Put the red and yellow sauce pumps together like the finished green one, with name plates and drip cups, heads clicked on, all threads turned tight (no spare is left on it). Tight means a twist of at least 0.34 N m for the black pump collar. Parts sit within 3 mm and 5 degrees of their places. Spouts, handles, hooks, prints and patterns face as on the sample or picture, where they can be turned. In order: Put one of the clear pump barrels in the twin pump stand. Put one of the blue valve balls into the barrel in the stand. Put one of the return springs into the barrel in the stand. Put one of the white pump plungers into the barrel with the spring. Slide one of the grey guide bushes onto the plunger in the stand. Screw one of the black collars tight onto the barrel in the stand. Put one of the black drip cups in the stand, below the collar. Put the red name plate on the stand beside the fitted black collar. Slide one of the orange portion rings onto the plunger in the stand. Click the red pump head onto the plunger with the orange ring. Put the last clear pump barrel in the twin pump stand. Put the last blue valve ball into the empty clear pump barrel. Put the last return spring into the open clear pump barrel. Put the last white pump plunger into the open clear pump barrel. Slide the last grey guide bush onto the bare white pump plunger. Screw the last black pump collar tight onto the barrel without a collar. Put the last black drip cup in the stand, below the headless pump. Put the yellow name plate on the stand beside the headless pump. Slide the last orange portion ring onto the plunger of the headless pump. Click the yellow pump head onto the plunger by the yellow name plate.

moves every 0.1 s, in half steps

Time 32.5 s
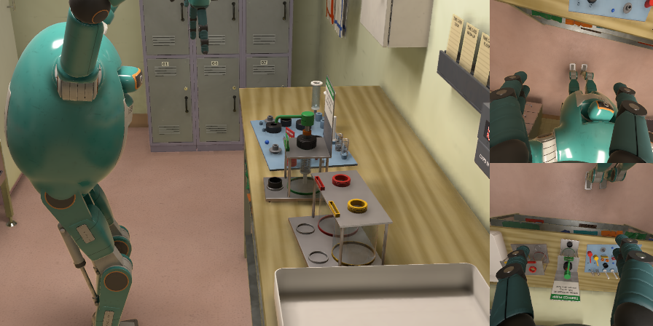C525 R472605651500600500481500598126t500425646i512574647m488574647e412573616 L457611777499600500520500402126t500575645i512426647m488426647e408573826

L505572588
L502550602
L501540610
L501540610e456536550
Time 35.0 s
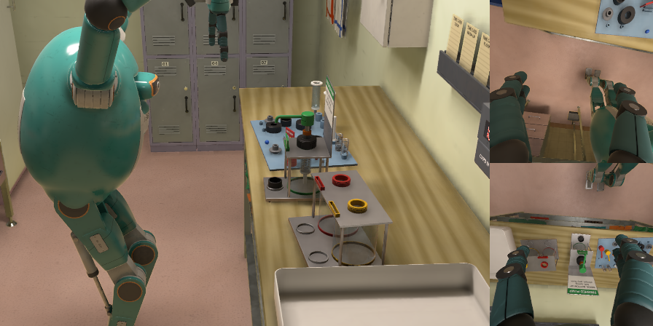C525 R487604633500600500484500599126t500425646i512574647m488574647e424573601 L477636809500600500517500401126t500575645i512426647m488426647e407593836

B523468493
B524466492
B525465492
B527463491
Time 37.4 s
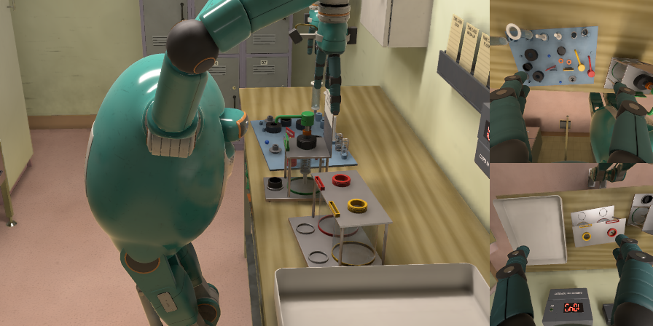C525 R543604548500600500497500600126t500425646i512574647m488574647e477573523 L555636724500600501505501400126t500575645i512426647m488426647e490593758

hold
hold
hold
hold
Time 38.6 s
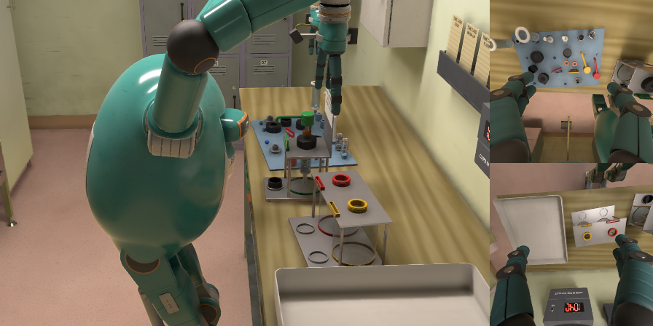C525 R543604548500600500497500600126t500425646i512574647m488574647e478573522 L557638734500600500505500400109t500564646i512438647m488438647e489595759

L513532605t500493500i500511500m500511500
L513538613500502500500t500494500i500511500m500511500
L516544615t500495500i500511500m500511500
L515548613t500494500i500511500m500511500e497516506
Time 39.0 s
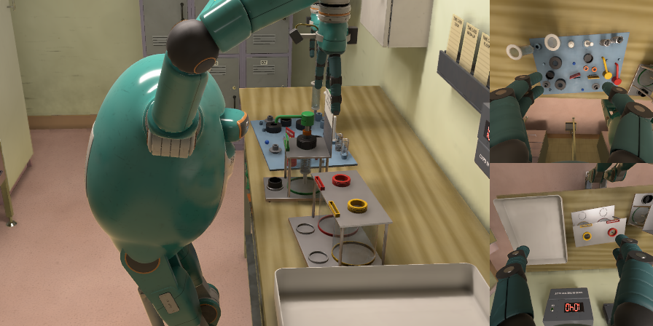C525 R543604548500600500497500600126t500425646i512574647m488574647e478573522 L559647759499600499504499400089t500556646i512450647m488450647e486600762

L515554611t500493500i500511500m500511500e506514503
L515558607502502498500t500492500i500511500m500511500e514516501
L515566603t500491500i500512500m500512500
L514570597t500491500i500505500m500505500
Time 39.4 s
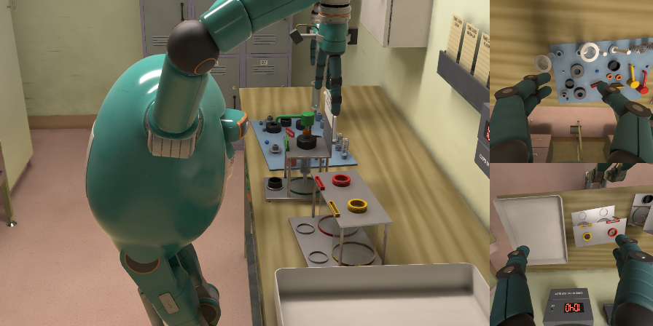C525 R543604548500600500497500600126t500425646i512574647m488574647e478573522 L562660782500600499503499400067t500547646i512463647m488463647e489604763

L513566585t500491500i500505500m500505500
L510560569t500492500
L506544546i500501500m500501500
L504530526t500493499i500508499m500508499
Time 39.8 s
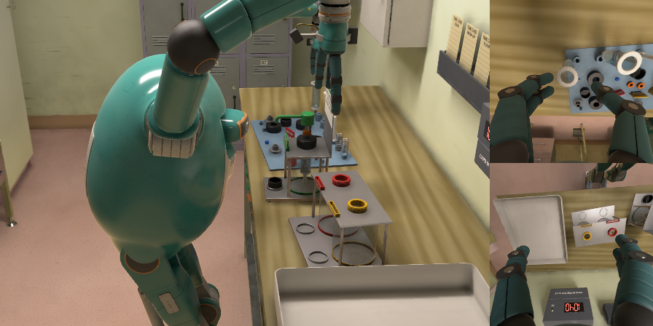C525 R543604548500600500497500600126t500425646i512574647m488574647e478573522 L564672795500600500503500400056t500539646i512465647m488465647e497610761

L503516512t500497500i500501500m500501500
L500508506t500492499i500506499m500506499
L500504502500502500500t500498500i500498500m500498500
hold
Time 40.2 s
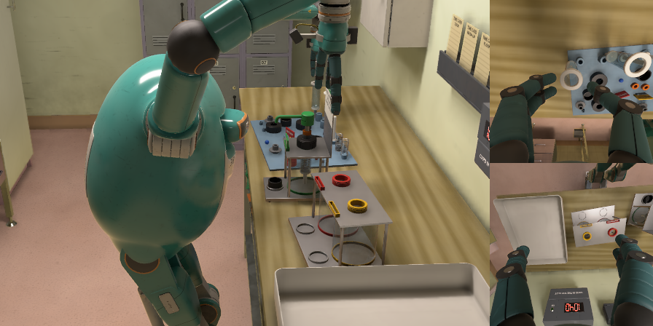C525 R543604548500600500497500600126t500425646i512574647m488574647e478573522 L564673796500600500502500400046t500533645i512469646m488469646e498611761

Lt500502500
hold
Lt500501500
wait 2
L498516496
L494534497500498500500t500496500i500504500m500504500
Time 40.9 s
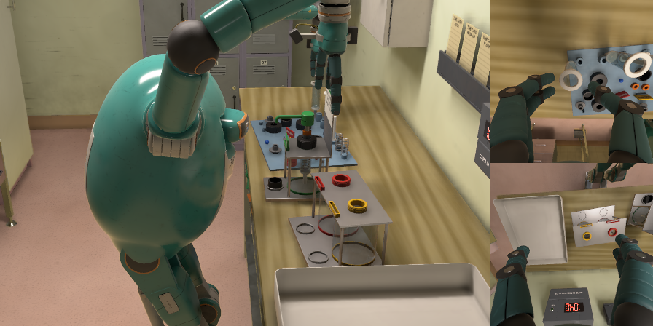C525 R543604548500600500497500600126t500425646i512574647m488574647e478573522 L564674796500600500502500400050t500534645i512467646m488467646e498612761

L494536499t500495500i500505500m500505500
L498526500t500495500
L500514500t500495500i500505500m500505500
Lt500495500i500505500m500505500
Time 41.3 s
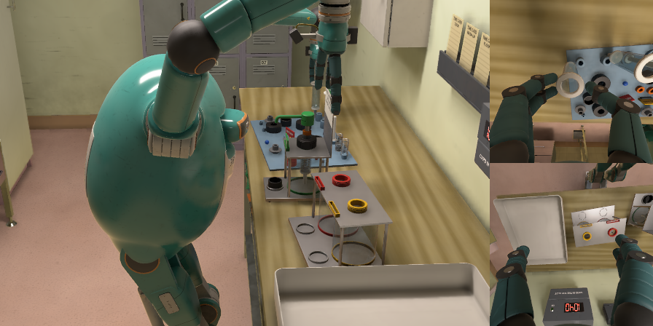C525 R543604548500600500497500600126t500425646i512574647m488574647e478573522 L563680796500600500503500400040t500529646i512472646m488472646e497613762

L500500500t500495500i500505500m500505500
Lt500495500i500505500m500505500
Lt500501500i500499500m500505500
Lt500497499i500502499m500501499
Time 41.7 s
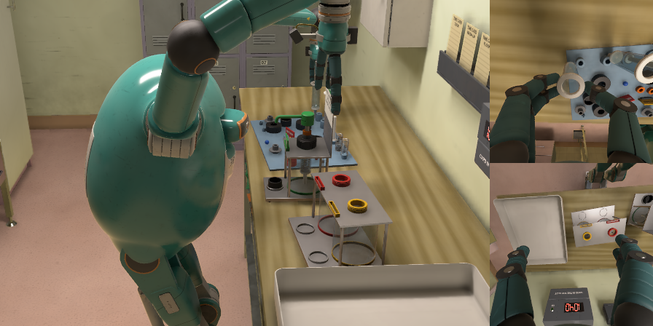C525 R543604548500600500497500600126t500425646i512574647m488574647e478573522 L563681796500600500503500400034t500527646i512475647m488476647e497613762

Lt500493498i500504499m500503499
Lt500490497i500506498m500504498
L500496500t500493498i500505499m500503499
L500478500t500495499i500505499m500504499
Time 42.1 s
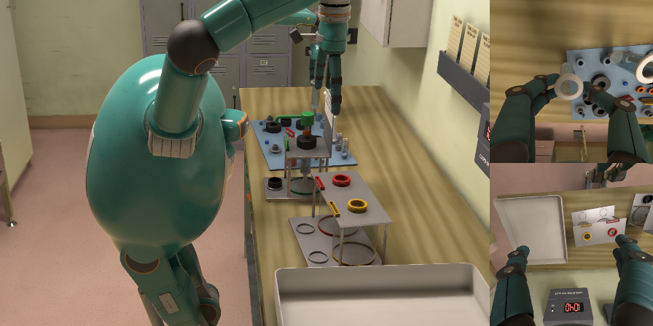C525 R543604548500600500497500600126t500425646i512574647m488574647e478573522 L563680796500600500503500400029t500523645i512476646m488477646e497613762

L500456500i500505499m500504499
L502426496
L503400488t500495499i500505499m500505499
L509386467e505456484
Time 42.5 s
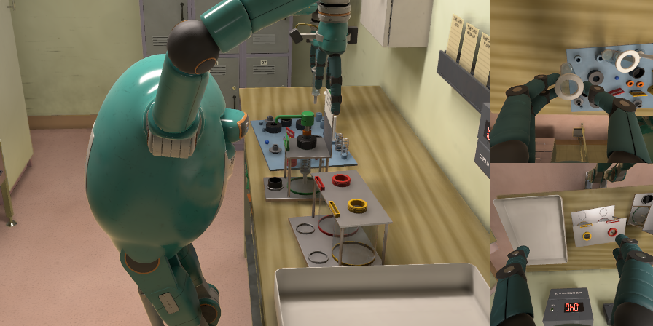C525 R543604548500600500497500600126t500425646i512574647m488574647e478573522 L564665795500600500503500400029t500523645i512477646m488478646e497609761

L516388447t500494498i500506499e508454479
L522396426t500493498m500505499e510456477
L525412410t500492498i500506499
L526424398
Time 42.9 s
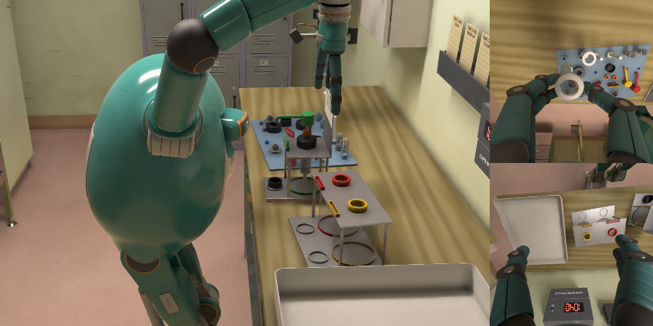C525 R543604548500600500497500600126t500425646i512574647m488574647e478573522 L568643780501600500503500400028t500523645i512477646m488478646e498599757

L527436389i500507498m500506499
L526446381
L524456378
L520468374e520476472
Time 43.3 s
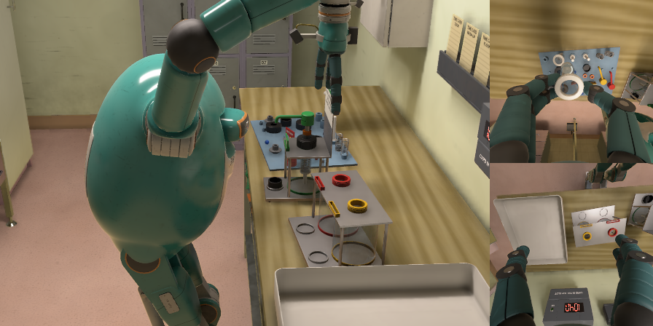C525 R543604548500600500497500600126t500425646i512574647m488574647e478573522 L574631755500600501503501400028t500523645i512477646m488479646e502593751

L518476372e521474468
L516480372e525476464
L513484370e529480461
L509488369e533480457
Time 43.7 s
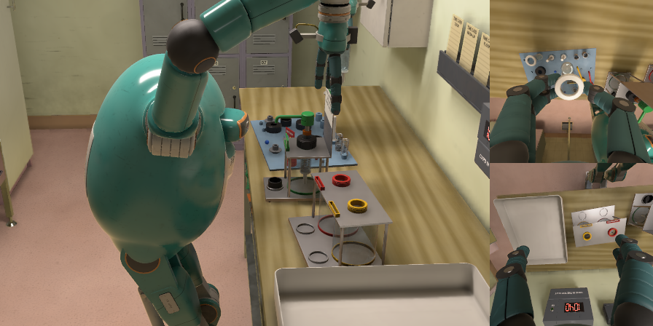C525 R543604548500600500497500600126t500425646i512574647m488574647e478573522 L577626727501600501503501400028t500523645i512477646m488479646e508588744

L507496369e532482453
L505490369
L501494369
L499494368
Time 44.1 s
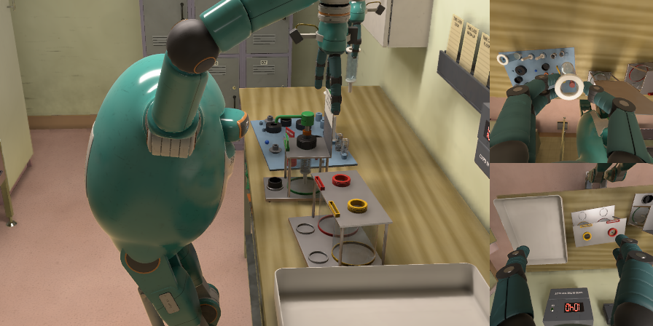C525 R543604548500600500497500600126t500425646i512574647m488574647e478573522 L579625702500600501503501400028t500523645i512477646m488479646e515584732

L497494368498500500500
L493494370e530482425
L489494370e524482422
L485498371e523486418
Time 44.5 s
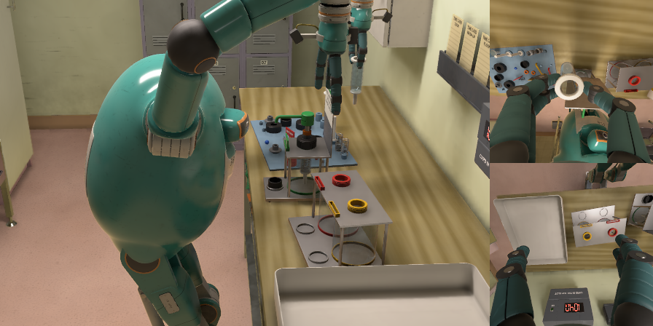C525 R543604548500600500497500600126t500425646i512574647m488574647e478573522 L578623669500600501503501400028t500523645i512477646m488479646e522581716

L483500369498502500500e519490414
L479508371
L475508372
L470522374
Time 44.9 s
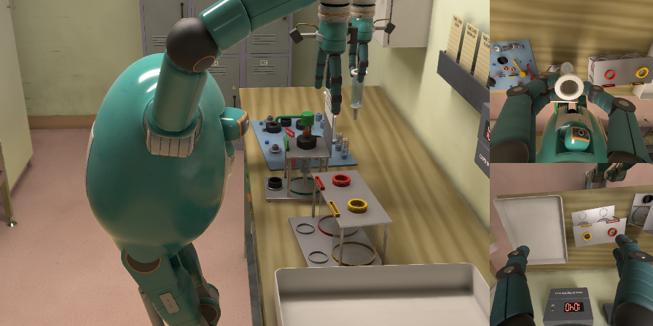C525 R543604548500600500497500600126t500425646i512574647m488574647e477572523 L573624641500600500502500400028t500523645i512477646m488479646e526580697

L466526374
L462532379
L460538385e497510412
L462542399
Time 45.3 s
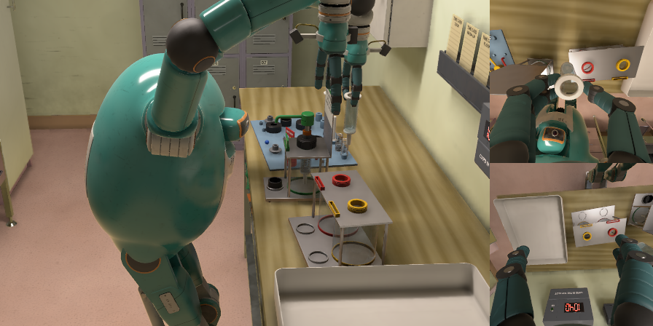C525 R543604548500600500497500600126t500425646i512574647m488574647e477572522 L566630617500600500502500400028t500523645i512477646m488479646e526582677

L465542417
L475530440498500500500
L485524465
L493514485
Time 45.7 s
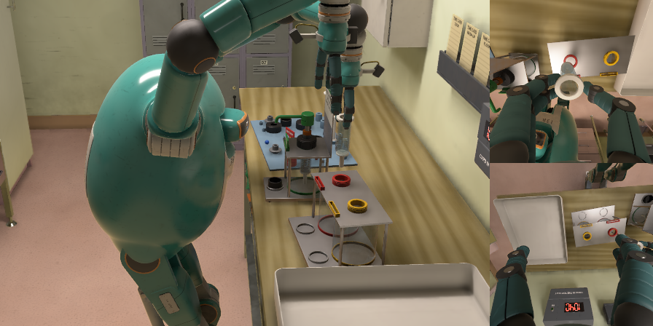C525 R543604548500600500497500600126t500425646i512574647m488574647e478573522 L560639600500600500502500400028t500523645i512477646m488479646e525585667

L498506494
L500502498
hold
hold
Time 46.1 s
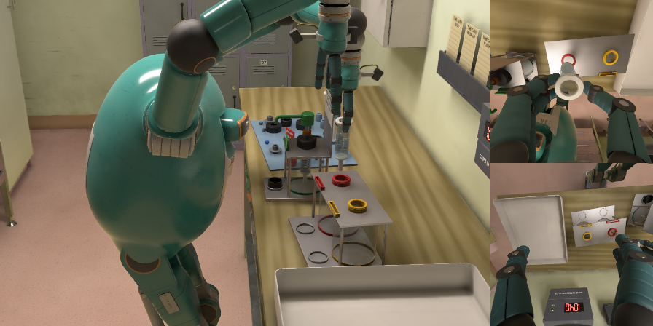C525 R543604548500600500497500600126t500425646i512574647m488574647e478573522 L559640599500600500502500400028t500523645i512477646m488479646e525586666

hold
hold
L502514506494500500500
L505532510486500499500
L505546510
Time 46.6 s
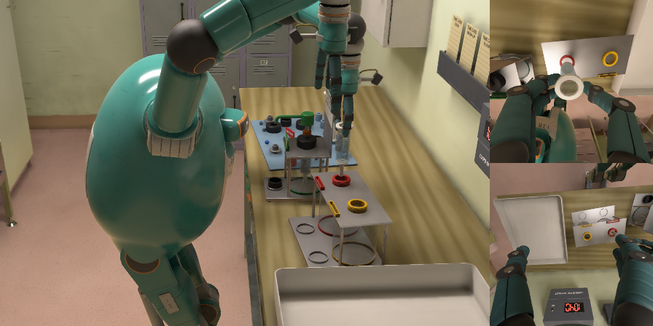C525 R543604548500600500497500600126t500425646i512574647m488574647e478573522 L560644601501600494502494400028t500523645i512477646m488479646e527586671

L502552504
L500546498
L500536498
L500524500
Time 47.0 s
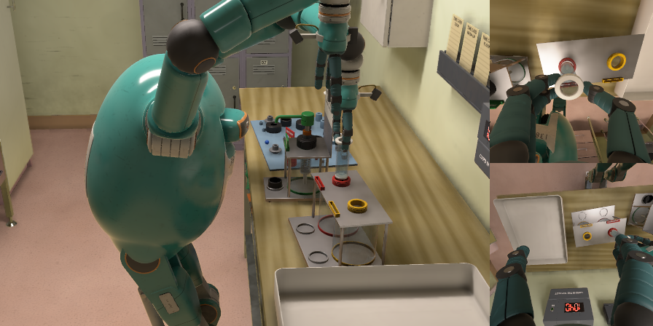C525 R543604548500600500497500600126t500425646i512574647m488574647e478573522 L560654601501600493502493400028t500523645i512477646m488479646e530590673

L500518502
hold
L500504500
hold
hold
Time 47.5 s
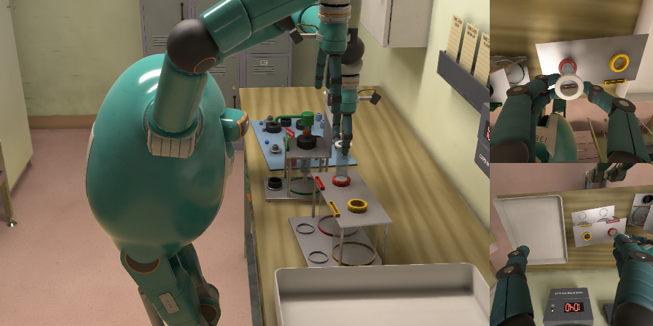C525 R543604548500600500497500600126t500425646i512574647m488574647e478573522 L560655601501600493502493400028t500523645i512477646m488479646e531591673

hold
L500518500
L500536500
L500552500e506514501
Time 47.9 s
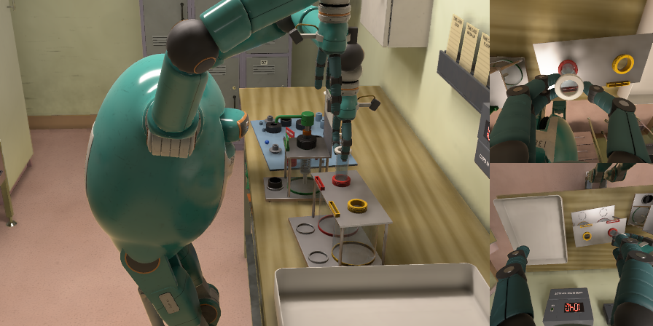C525 R543604548500600500497500600126t500425646i512574647m488574647e478573522 L560661601501600493502493400028t500523645i512477646m488479646e531593673

L500556500
L498554500
L500546500
L500536500
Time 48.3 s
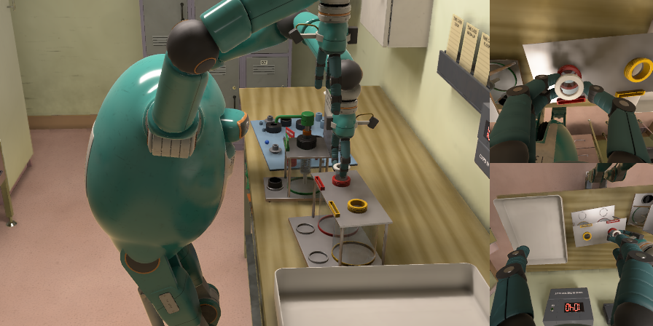C525 R543604548500600500497500600126t500425646i512574647m488574647e478573522 L560672601501600494502494400028t500523645i512477646m488479646e533597673

L500522500498498500500
L500510500
L500504500500500500500
L500504500
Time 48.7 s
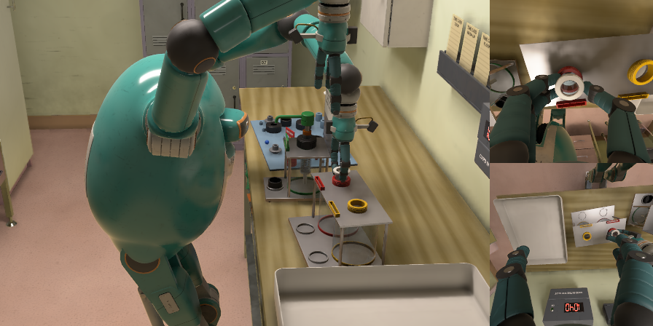C525 R543604548500600500497500600126t500425646i512574647m488574647e478573522 L560673601501600493503493400027t500523645i512478646m488479646e534598673

hold
L500500500
Li500505500
hold
hold
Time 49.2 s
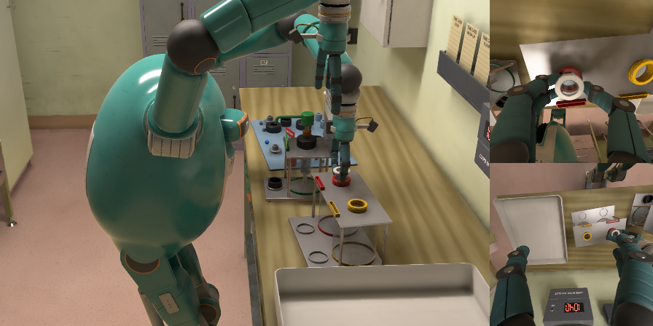C525 R543604548500600500497500600126t500425646i512574647m488574647e478573522 L560673601501600493503493400028t500523645i512478646m488479646e534598673

L500500500
hold
hold
hold
L500500500
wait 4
Lt500496499i500503499m500503499
Lt500499500i500501500m500501500
Lt500501500i500499500m500499500
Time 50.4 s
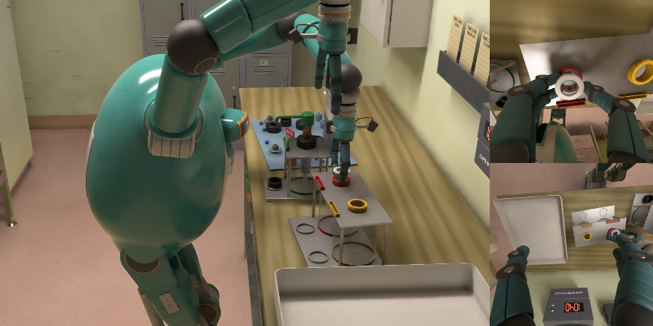C525 R543604548500600500497500600126t500425646i512574647m488574647e478573522 L560673601501600493503493400029t500524645i512477647m488479646e534598673

Lt500502500i500497500m500497500
Lt500503500i500496500m500496500
Lt500507500i500492500m500492500
Lt500508500i500489500m500492500
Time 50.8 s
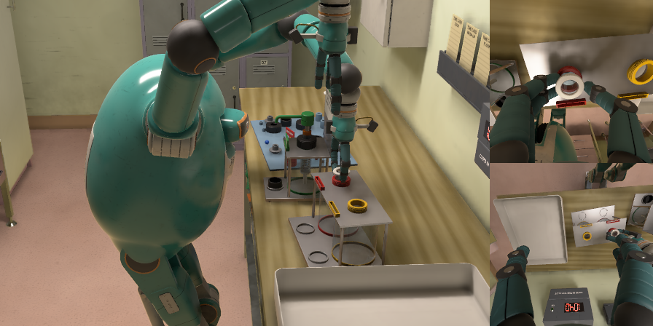C525 R543604548500600500497500600126t500425646i512574647m488574647e478573522 L560673601501600493503493400036t500528646i512474647m488474647e534598673

Li500492500m500493500
Lt500503500i500497500
hold
hold
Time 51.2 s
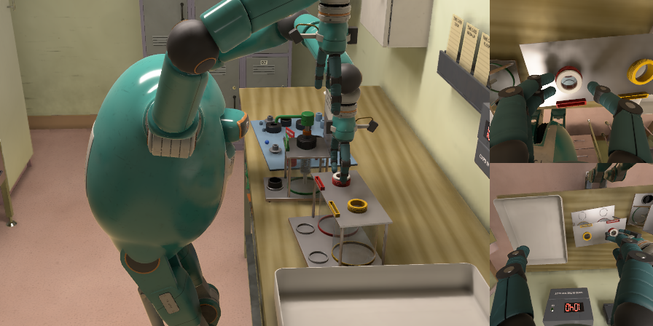C525 R543604548500600500497500600126t500425646i512574647m488574647e478573522 L560673601501600493503493400049t500533646i512467647m488468647e534598673

hold
hold
hold
hold
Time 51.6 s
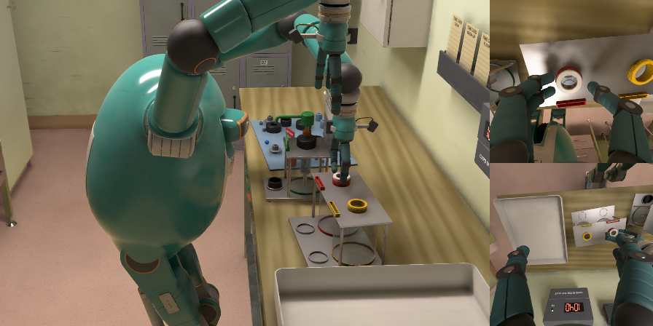C525 R543604548500600500497500600126t500425646i512574647m488574647e478573522 L560673601501600493503493400049t500533646i512467647m488468647e534598673

hold
hold
hold
hold
L502490504
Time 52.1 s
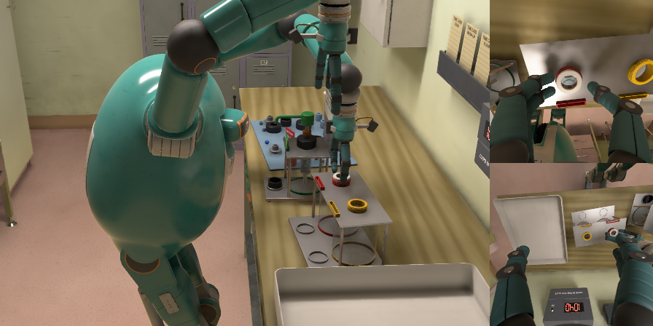C525 R543604548500600500497500600126t500425646i512574647m488574647e478573522 L560673601501600493503493400049t500533646i512467647m488468647e534598673

L507480509t500496500i500504500m500504500
L518470527t500488500i500512500m500512500
L532466546t500488500i500512500
L546462572t500498500i500501500m500501500
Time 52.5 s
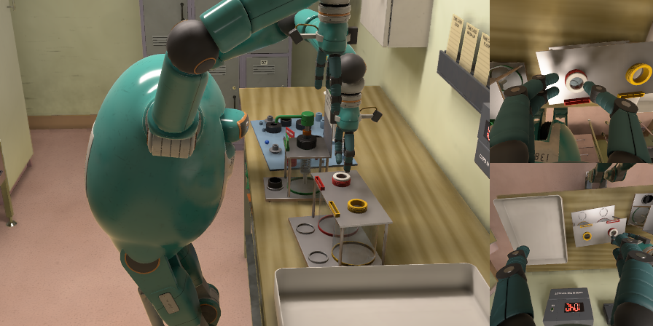C525 R543604548500600500497500600126t500425646i512574647m488574647e478573522 L564667606501600493503493400032t500525646i512476647m488476647e534596678

L554460592502500500500t500495498i500504499m500504499
L553462606t500497500i500504500m500503500
L545468613502500500500t500496499i500503499m500503499
L532480618t500495499i500504499m500503499e489486585
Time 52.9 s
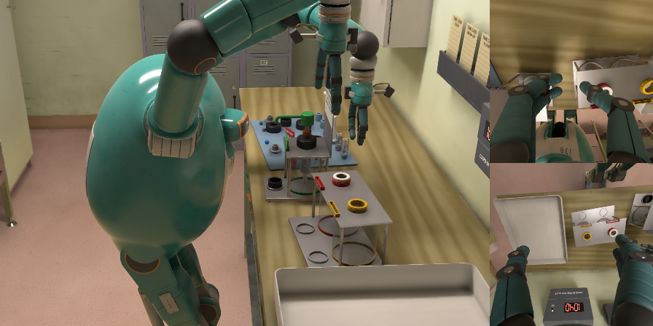C525 R543604548500600500497500600126t500425646i512574647m488574647e478573522 L575659628501600494503494400025t500521645i512479646m488479646e534593695

L522488623502500500500t500499500i500502500m500502500
L510494624t500499500m500501500
L502504626504500500500t500497499i500503500m500503500
L494510625t500501501i500501501m500501501
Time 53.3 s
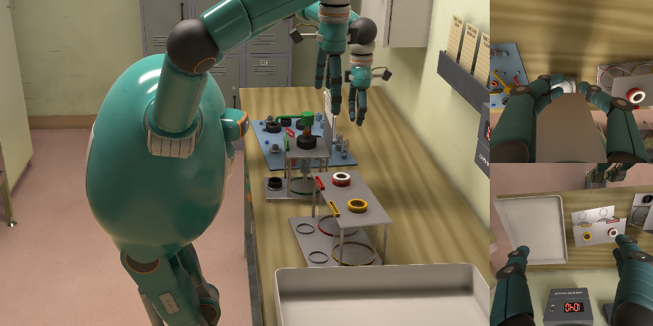C525 R543604548500600500497500600126t500425646i512574647m488574647e478573522 L577658656501600495503495400021t500519645i512481646m488481646e529592716

L490514625t500499500i500501500m500501500e461502590
L486518624502500502500t500502501i500499500m500500501
L484520622
L480526622502500500500i500499500
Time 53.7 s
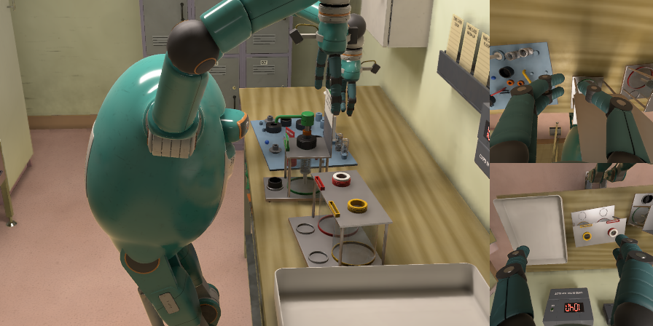C525 R543604548500600500497500600126t500425646i512574647m488574647e478573522 L574662683500600496503496400020t500519645i512482646m488481647e519594735

L478532620502500500500
L476538616e443518567
L473542615504500500500e444516557
L469550609e442522555
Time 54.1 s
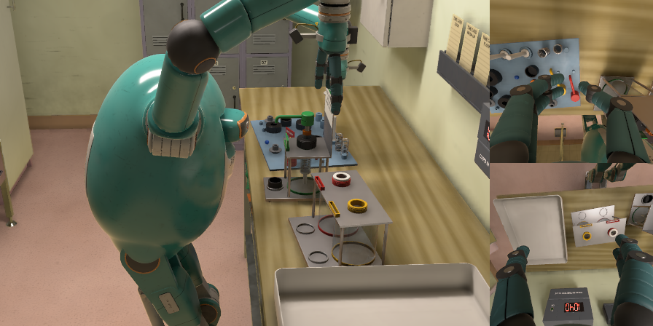C525 R543604548500600500497500600126t500425646i512574647m488574647e478573522 L568670708501600497503497400021t500520645i512481646m488481647e507598751

L465558605e444528551
L462564601502500502500e444524545
L462568597
L461574591502500500500
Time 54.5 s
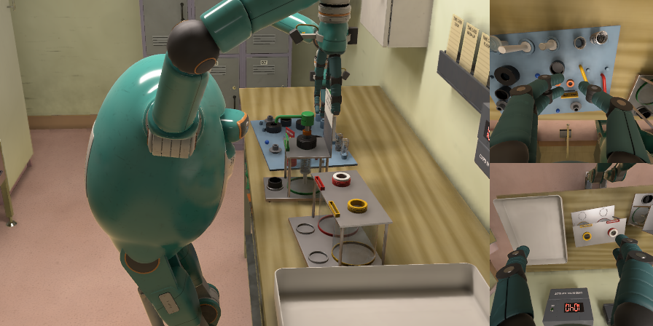C525 R543604548500600500497500600126t500425646i512574647m488574647e478573522 L561682728500600498503498400021t500520645i512481646m488481647e495604761

L459576588
L462572577502500500500
L469562563
L479548542502500500500
